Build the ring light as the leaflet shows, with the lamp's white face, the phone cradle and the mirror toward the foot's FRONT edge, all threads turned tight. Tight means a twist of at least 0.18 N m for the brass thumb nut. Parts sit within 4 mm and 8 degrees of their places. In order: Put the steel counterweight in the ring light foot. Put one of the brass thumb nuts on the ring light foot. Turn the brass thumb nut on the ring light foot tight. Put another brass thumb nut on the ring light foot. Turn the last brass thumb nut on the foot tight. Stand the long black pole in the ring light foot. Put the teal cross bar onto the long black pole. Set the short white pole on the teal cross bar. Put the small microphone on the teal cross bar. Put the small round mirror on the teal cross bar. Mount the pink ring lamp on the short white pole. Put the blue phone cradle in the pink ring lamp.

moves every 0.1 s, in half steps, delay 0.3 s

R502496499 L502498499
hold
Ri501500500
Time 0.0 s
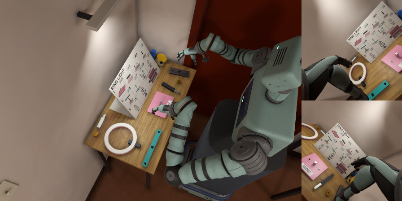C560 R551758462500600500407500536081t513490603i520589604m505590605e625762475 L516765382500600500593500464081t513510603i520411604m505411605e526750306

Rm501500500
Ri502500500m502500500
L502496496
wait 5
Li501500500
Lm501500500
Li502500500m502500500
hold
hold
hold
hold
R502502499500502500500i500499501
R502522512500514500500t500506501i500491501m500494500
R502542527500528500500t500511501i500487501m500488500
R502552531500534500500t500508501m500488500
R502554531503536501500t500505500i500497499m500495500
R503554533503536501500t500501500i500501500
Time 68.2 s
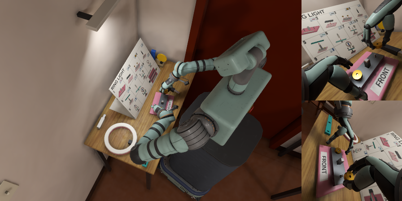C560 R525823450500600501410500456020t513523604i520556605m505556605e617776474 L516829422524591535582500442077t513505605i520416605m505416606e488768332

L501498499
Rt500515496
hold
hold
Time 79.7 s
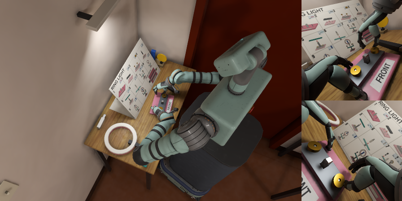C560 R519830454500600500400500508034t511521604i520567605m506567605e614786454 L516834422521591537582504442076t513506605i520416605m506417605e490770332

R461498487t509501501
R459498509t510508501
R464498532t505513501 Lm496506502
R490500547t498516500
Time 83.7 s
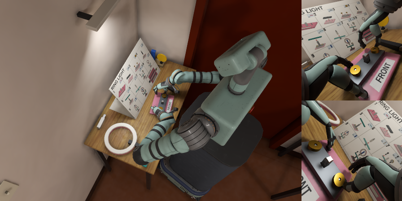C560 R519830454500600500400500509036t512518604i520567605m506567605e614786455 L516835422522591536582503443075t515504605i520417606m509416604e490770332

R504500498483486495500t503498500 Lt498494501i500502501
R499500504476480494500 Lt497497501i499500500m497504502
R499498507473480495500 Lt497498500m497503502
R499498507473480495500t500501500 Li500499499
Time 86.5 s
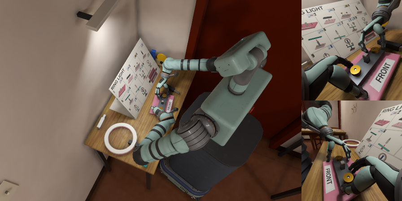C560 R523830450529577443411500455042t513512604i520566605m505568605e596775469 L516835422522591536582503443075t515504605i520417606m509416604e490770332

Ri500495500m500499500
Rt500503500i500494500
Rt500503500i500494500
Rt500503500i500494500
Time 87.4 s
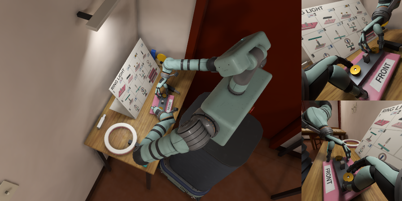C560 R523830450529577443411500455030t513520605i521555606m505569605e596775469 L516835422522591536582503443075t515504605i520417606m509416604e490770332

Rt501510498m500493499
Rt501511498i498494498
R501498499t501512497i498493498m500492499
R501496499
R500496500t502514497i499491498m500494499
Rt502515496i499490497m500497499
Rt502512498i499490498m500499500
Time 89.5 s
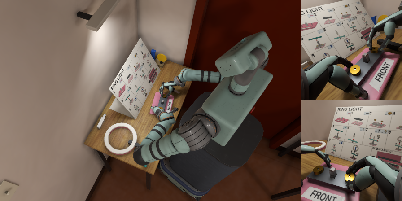C560 R524830449471577443411500545016t506526603i521550605m505560604e629787451 L516835422522591536582503443075t515503605i520417606m508415604e490770333

Rt507519493i498491496m499490496 Lt497498500
Rt502507498i499497499m500497499 Lt497499500m496503502
Rt500499500i500501500m500501500 Li500499500
Rt500499500i500502500 Lt497500500
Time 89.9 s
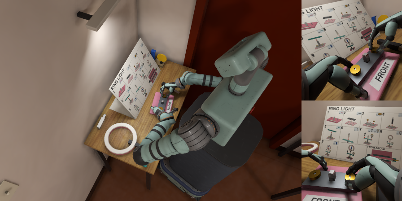C560 R524830449465576445415500553016t509526603i520549605m505560604e630788445 L516835422523591536582502442075t516504605i520418606m509415604e490770333

Rt500499500i500503500m500502500 Lm496502502
Rt500499500i500503500m500503500
Rt501494500i500508500m500506500
Rt502489500i500517500m500510500
Rt503489501i500520500m500507501
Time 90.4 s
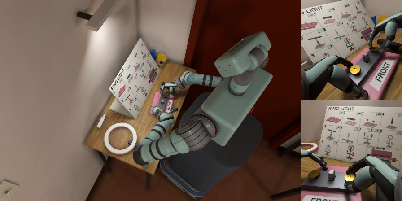C560 R524830449465576446415500553020t509523604i521550605m506561604e630788446 L516835422523591536582502443075t515504605i520417606m509415604e490770333

Rt503493500i499519499m500503500
Rt502498501i499505500m500498501
Ri499497500m500496500
Rm500496500
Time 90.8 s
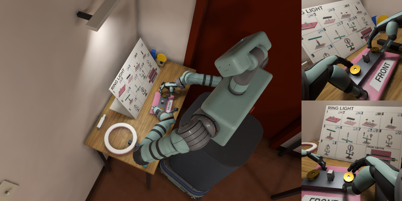C560 R524830449465576446416500554040t511514604i521564605m506570605e630788446 L516835422523591536582502443075t515504605i520417606m509415604e490770332

hold
R497498500500494500500
R494500500500462500500e479478578
R492502503501426499500e448458625 Lt497500500
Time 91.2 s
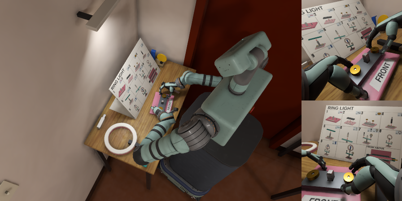C560 R524830449465576446416500554043t513512605i520568605m506567605e630788445 L516835422522591536582502443075t515504605i520417606m509415604e490770332

R491502508500412497500e417452614
R489500506499408499500e394456577
R490496502500408500500e378460547
R490494499499412501500
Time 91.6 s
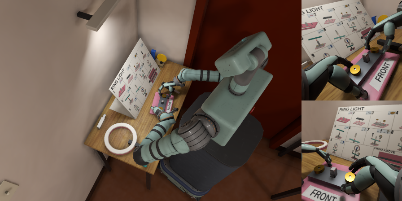C560 R524830449482577439404500528041t513512605i520566605m506566605e625784460 L516835422522591536582502443075t515504605i520417606m509415604e490770333

R496494499500446500500
R500496500500482500500
hold
hold
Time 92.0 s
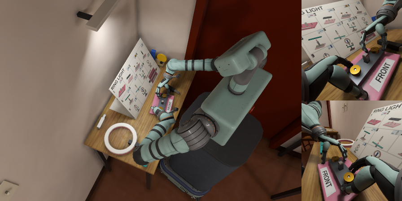C560 R523830449524577441408500462042t513512605i520566605m506568605e600775471 L516835422522591536582503443076t515505605i520417606m508416604e490770332

Rt500502499i500498500m500497500
Rt500504499i500496500m500495500
Ri500496500
Rt500504500i500496500m500495500
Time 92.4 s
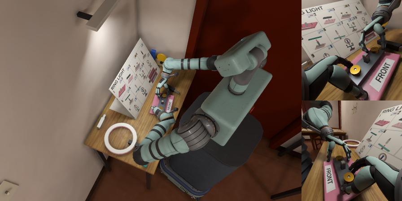C560 R523830450529577443411499454041t513512605i520566605m506566605e596774471 L516835422522591536582503443076t515504605i520417606m509416604e490770332

Rt500504500i500496500m500495500
Ri500496500m500495500
Rt500503500i500496500m500495500
Rt500503500i500496500m499500500
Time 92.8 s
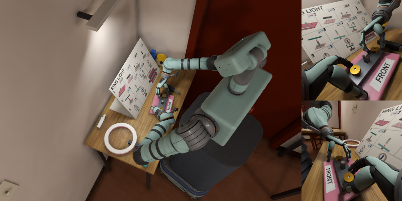C560 R523830450529577443411500454032t513517604i520562605m506561605e596774471 L516835422522591536582502443076t515504605i520417606m509416604e490770332

Rt500503500i500496500m500501500
R500498500t500504500i500496500
Rt500499500i500501500m500499500
Rt501510498i499496499m500494498
Rt502520494i499491497m499489496
Rt502523492i499489497m499489496
Rt501518494i499492497m500492497
Rt502520494i498491498m500490497
Rt502522492i498490497m500489496
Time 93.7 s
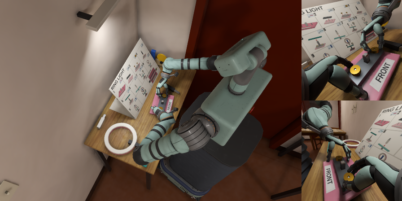C560 R523830450529577443411500454021t513522604i520555605m505556605e596774471 L516835422522591536582502443076t515504605i520417606m509416604e490770332

Rt502520494i499491498
Rt503522492i499490497
R500500500501506499500t503526490i498489496m500487495
R503500500501538499500t502520494i498493498m500490497
R507502501500572500500t503521493i498493498
R510502501500590500500t504524491i498493498m499489495
R510504501499594499500t507526490i498493498m499486494e613536451
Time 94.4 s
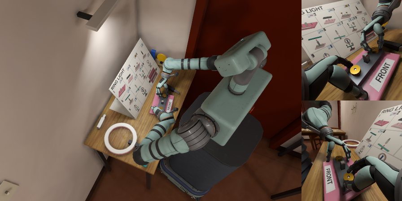C560 R523830450528577442410500456020t513522604i520553604m505556605e597774471 L516835422522591536582502443076t515504605i520417606m509416604e490770332

R507504498500592500500m499484493e597542415
R506502500500586500500t509526490i498491498m498481492
R503502503499556501500i498491497m498480492 Lt498499500m497503502
R499504504500524500500 Li500501500
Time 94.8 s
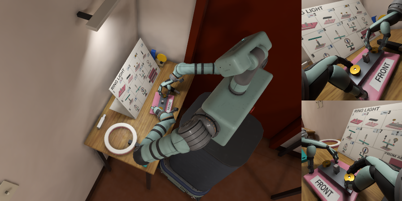C560 R524830449496577436400500506018t509524603i520551604m506558606e621781466 L516835422522591536582502443075t515504605i520417606m508415604e490770332

Rt513524491i498490496m499480491
Rt514525491 Lt498498500
Rt511519494i498493497m499485494 Lt498499500
R499502504t504507498i499498499m499495498 Li500499500
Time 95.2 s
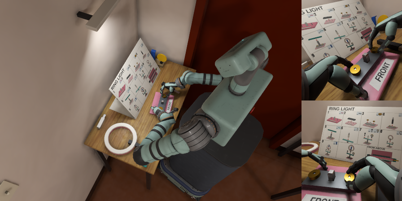C560 R524830449466576446415500553017t506526603i521551605m506558606e630787449 L516835422523591536582502443075t515503605i520417606m509414604e490770333

Rt499500500i499501500m499500500 Lt498500500
Rt499499500i499502500m499501500
Rt500498500i500502500m499502500 Lm497502501
Rt500498500i500503500m500503500
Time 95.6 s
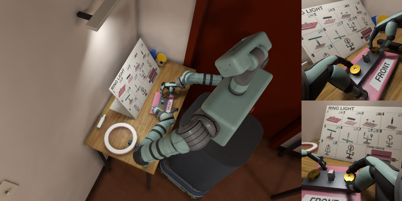C560 R524830449466577446415500553018t506525603i521551605m507559606e630787449 L516835422522591536582502443075t515504605i520418606m509415604e490770333

Rt502494500i500509500m500505499
Rt505488501i500517501m500507499
Rt506489501i500519501m499505499
Rt505494501i499513500m499502499 Lt498500500
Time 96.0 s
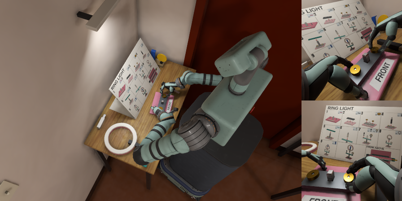C560 R524830449465577446416500554022t505522603i521552604m506562607e630787449 L516835422523591536582502443076t515504605i520417606m509415604e490770333

Ri499502500
Ri499497500
hold
hold
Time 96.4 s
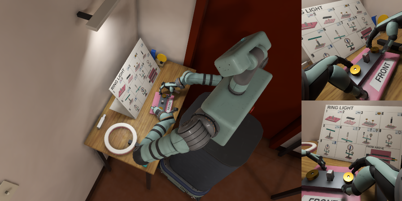C560 R524830450465577446416500554044t511512604i521569605m505567605e630787449 L516835422523591536582502443076t515504605i520417606m509415603e490770333

R497498500500492500500
R493498499500460500500t501500500
R490500502500426500500e444450629
R492500509500412497500e414448606
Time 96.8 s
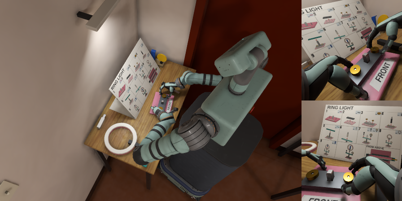C560 R524830450465577446416500554042t512512604i520567605m505566605e630787449 L516835422523591536582502443076t515504605i520417606m509415603e490770333

R491498508499410499500e393458566
R487494502499408501500e375462536
R489492498499412501500
R494492498500444500500
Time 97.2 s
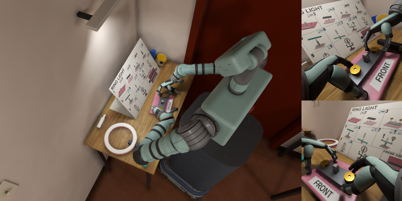C560 R523831450499577436400501503042t513512604i520566605m505566605e619779469 L516835422523591536582502443076t515505605i520417606m509416603e490770332

hold
hold
R501498501500500500500
hold
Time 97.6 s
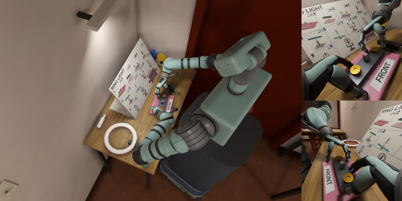C560 R523830449529577443411500454042t513512604i520566605m505567605e596772473 L516835422523591536582502443076t515505605i520417606m509416603e490770333

hold
hold
hold
Rt500505500i500495500m500496500
hold
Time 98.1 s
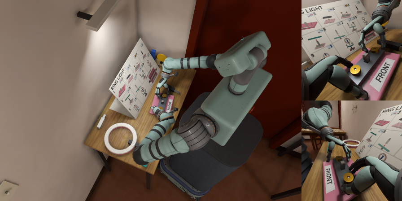C560 R523830450529577443411500454042t513512604i520566605m505567605e596772473 L516835422523591536582502443076t515505605i520417606m509416603e490770332

Rm500496500
Rt500504500i500495500m500496500
Rt500503500i500496500m500496500
Rt500503500i500495500m500496500
Rt500503500i500495500m500496500
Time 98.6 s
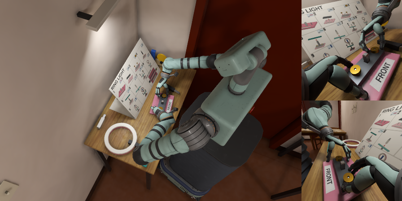C560 R523830450529577443411500454033t513517604i520562605m505563605e596772473 L516835422523591536582502443076t515505605i520417606m509416603e490770332

Rt500503500i500496500m500496500
Rt500503500i500495500m500496500
Rt500498500i500501500m500496500
Rt500509498i499495499m500497499
Rt502520495i499491497m500492497
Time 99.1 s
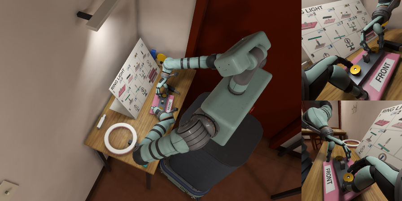C560 R523830450529577443411500454024t513520604i520556606m505557605e596772473 L516835422523591536582502443076t515505605i520417606m509416603e490770333

Rt502525492i499488496m500490495
Rt502519495i499491497m500492497
Rt502519494i498490497m500491497
Ri498491498
hold
Rt502522493i498491497m500489496
Rt502525491i498489496m500488495
R503500500501520499500t503527489i498488495m499487494
R504502501501558499500t503529489i498488496m499485494
R509502502500584500500i498490497
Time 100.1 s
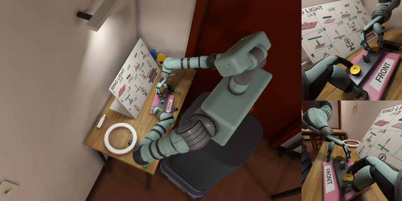C560 R523830450529577443411500454020t513522604i520552605m505555605e596772473 L516835422523591536582502443076t515505605i520417606m509416603e490770333

R510502501500592500500t506528489i498491497
R508504499500592500500e606536450
R504502496499592501500t512525490i497490496m499481491
R502500494499574501500t513524491i496488495
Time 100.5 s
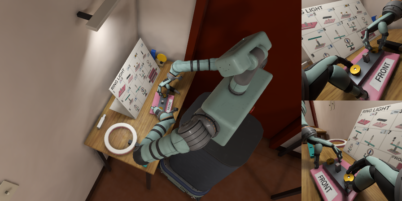C560 R523830450502577436400500498017t507524603i521550605m505557606e612776473 L516835422523591536582502443076t515504605i520417606m509415603e490770333

R498502496499538501500t511523492m499484493
R497502495
hold
hold
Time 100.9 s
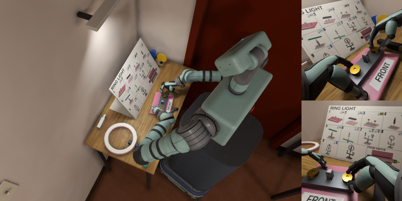C560 R524829450467577445414500552013t504528602i521551605m506555606e630785457 L516835422522591536582502443076t515505605i520417606m509415603e490770332

Rt506511497i499493497m500493497
Rt501500500i501500500m501500500
Rt500499500i500501500m500501500
Rt501498500i500502500m500502500
Rt501498500i500503500m499502500
R496502496t501497500i500504500m500503500
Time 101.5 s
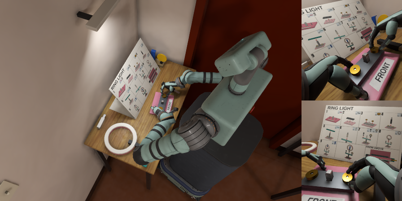C560 R524830450466577446416500553013t502528601i521551605m506556606e631786454 L516835422523591536582502443076t515505605i520417606m509415603e490770332

Rt505490502i500513500m500509499
Rt509485503i500518501m500510500
Rt511485503i499520501m500506500
Rt507493502i499507500m500502500
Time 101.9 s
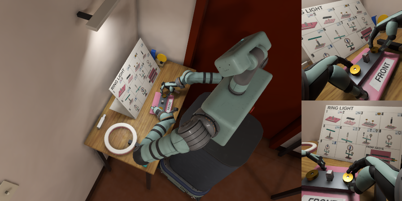C560 R524830450465577446416500554018t502525601i521552604m505559606e631786454 L516835422523591536582502443076t515505605i520417606m509415603e490770332

Rt503499501i499499500
hold
Ri500497500
hold
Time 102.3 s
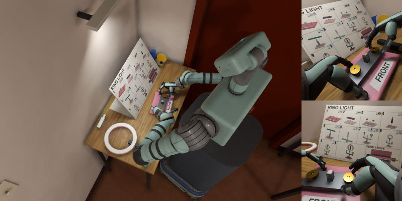C560 R524830450466577446416500554045t512511604i520571605m505567606e631786453 L516835422523591536582502443076t515505605i520417606m509415603e490770332

R496498499500480500500
R493500499500442500500e456448616
R493502505500416497500
R492500512500410497500e401448581
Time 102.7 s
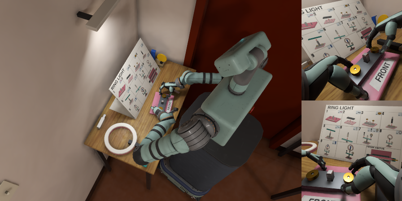C560 R524830449467577445414500552042t512512605i520567605m505566605e631786453 L516835422523591536582502443076t515505605i520417606m509415603e490770332

R491496508499408499500
R489494498497406500500
R491492498499428501500
R496494499500466500500
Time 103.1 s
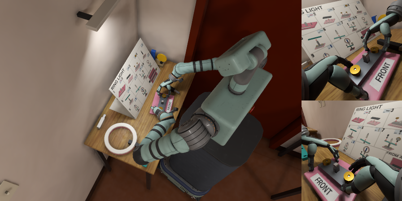C560 R523831450505577436400501494042t512512605i520566605m505567605e616775474 L516835422523591536582502443077t515505605i520417606m509415603e490770332

hold
hold
hold
Rt500505500i500495500m500495500
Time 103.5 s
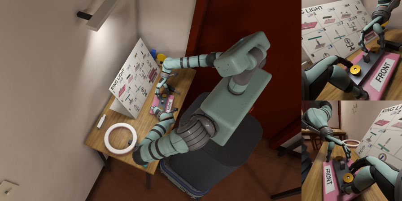C560 R523830450530576443411500454042t512512605i520566605m505567605e595770475 L516835422523591536582502443077t516506605i520417606m509416603e490770333

R500498500
Ri500495500m500495500
Rt500505500i500495500m500495500
Rt500505500i500495500m500495500
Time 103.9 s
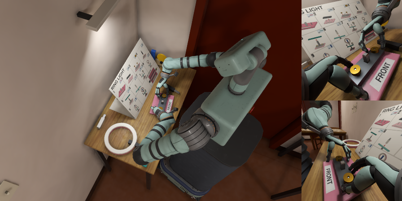C560 R523830450530577443411500454038t512514605i520564605m505564605e595770475 L516835422523591536582502443077t515505605i520417606m509415603e490770332

Rt500505500m500495500
Rt500506500i500495500m500495500
Rt500501499i500495500m500497500
Rm500500499
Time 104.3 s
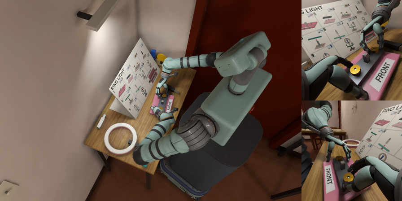C560 R523830450530577443411500454026t513519605i520558605m505558605e595770475 L516835422523591536582502443077t515505605i520417606m509415603e490770332

Rt501508498i500498499m500497498
Rt502519495i499494498m500492497
Rt503528491i498490497m499487496
Ri498489497
Rm499487495
Rt503528489i498489496m500486494
R500500500500500500500
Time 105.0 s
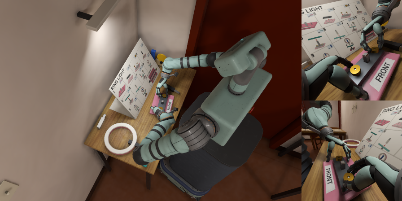C560 R523830450530577443411500454020t513522604i520554605m505556605e595770475 L516835422523591536582502443077t515505605i520417606m509415603e490770332

hold
Rt503529488
R500500500501520499500
R504502501501558499500
R509502502501584499500
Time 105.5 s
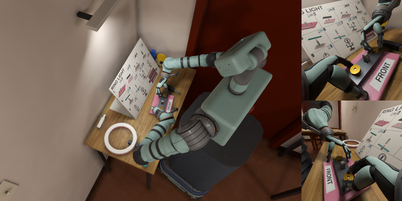C560 R523830450529577443411500454018t513523605i519551604m505556605e595770475 L516835422523591536582502443077t515505605i520417606m509415603e490770332

R509504502500592500500t506528489i498494498
R507504501500592500500i498492497m499483492e604528464
R504502496499590501500t512525491m499482492
R502502494497574503500 Lt497499500
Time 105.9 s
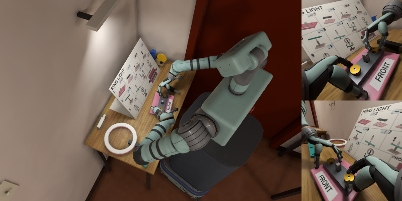C560 R524830450502577436400501497017t507525603i520551604m506558606e611774476 L516835422523591536582502443076t515504605i520417606m509414603e490770333

R498502496499540501500t511523491i498490496m499486494
R495502493500514500500 Lm497502502
R494502495 Lt498499500
hold
